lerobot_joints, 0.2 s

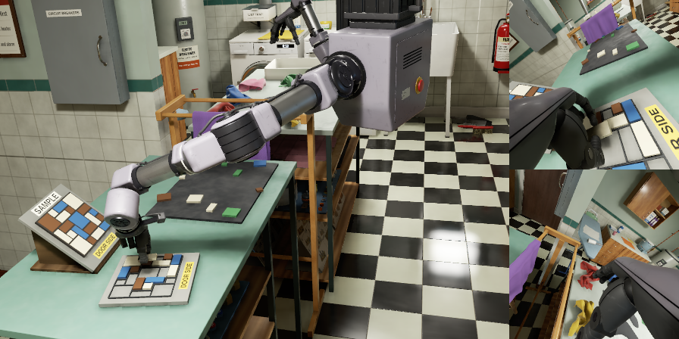R joints 65 23 87 23 -115 -1, 611 -426 402, 0 0 -100, 100 0 0, 96, tips 15 -12 123, 26 105 124, 5 106 125, -16 106 122, -40 102 103. L joints -24 86 76 132 -54 -76, 352 624 51, -5 -4 -100, -75 66 2, 9, tips 15 -28 109, 22 -58 110, 5 -45 63, -12 -43 56, -28 -40 50. Torso joints 789. Base. Camera -634 1381 783, 58 -72 -39, -80 -60 -7
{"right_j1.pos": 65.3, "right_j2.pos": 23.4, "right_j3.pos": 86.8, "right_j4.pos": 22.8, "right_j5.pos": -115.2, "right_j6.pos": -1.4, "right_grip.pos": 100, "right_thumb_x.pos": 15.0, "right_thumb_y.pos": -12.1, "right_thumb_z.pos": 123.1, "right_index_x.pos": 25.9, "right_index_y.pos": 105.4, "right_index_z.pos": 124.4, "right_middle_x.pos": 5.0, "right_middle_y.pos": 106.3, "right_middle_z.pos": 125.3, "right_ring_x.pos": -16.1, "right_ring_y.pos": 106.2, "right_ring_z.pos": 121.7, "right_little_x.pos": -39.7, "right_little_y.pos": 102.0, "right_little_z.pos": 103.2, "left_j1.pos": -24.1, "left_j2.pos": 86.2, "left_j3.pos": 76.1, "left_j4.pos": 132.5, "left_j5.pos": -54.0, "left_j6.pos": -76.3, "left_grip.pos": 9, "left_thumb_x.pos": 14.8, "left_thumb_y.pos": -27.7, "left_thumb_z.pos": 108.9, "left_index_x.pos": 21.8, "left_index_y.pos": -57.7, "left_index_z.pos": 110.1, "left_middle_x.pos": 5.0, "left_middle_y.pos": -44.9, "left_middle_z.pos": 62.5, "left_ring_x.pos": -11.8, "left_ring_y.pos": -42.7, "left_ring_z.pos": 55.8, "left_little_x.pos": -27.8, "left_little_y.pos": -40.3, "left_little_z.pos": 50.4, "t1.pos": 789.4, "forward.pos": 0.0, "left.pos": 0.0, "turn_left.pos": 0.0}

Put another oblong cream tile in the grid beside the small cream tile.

{"right_j1.pos": 65.3, "right_j2.pos": 23.4, "right_j3.pos": 86.7, "right_j4.pos": 22.7, "right_j5.pos": -115.2, "right_j6.pos": -1.4, "right_grip.pos": 100, "right_thumb_x.pos": 15.0, "right_thumb_y.pos": -12.0, "right_thumb_z.pos": 123.1, "right_index_x.pos": 25.9, "right_index_y.pos": 105.4, "right_index_z.pos": 124.4, "right_middle_x.pos": 5.0, "right_middle_y.pos": 106.3, "right_middle_z.pos": 125.3, "right_ring_x.pos": -16.1, "right_ring_y.pos": 106.2, "right_ring_z.pos": 121.8, "right_little_x.pos": -39.7, "right_little_y.pos": 102.0, "right_little_z.pos": 103.2, "left_j1.pos": -16.6, "left_j2.pos": 80.9, "left_j3.pos": 65.2, "left_j4.pos": 127.3, "left_j5.pos": -66.4, "left_j6.pos": -82.2, "left_grip.pos": 0, "left_thumb_x.pos": 16.3, "left_thumb_y.pos": -35.4, "left_thumb_z.pos": 106.0, "left_index_x.pos": 21.9, "left_index_y.pos": -50.2, "left_index_z.pos": 106.2, "left_middle_x.pos": 5.0, "left_middle_y.pos": -44.9, "left_middle_z.pos": 62.4, "left_ring_x.pos": -11.6, "left_ring_y.pos": -42.7, "left_ring_z.pos": 55.7, "left_little_x.pos": -27.4, "left_little_y.pos": -39.5, "left_little_z.pos": 51.0, "t1.pos": 789.3, "forward.pos": 0.0, "left.pos": 0.0, "turn_left.pos": 0.0}
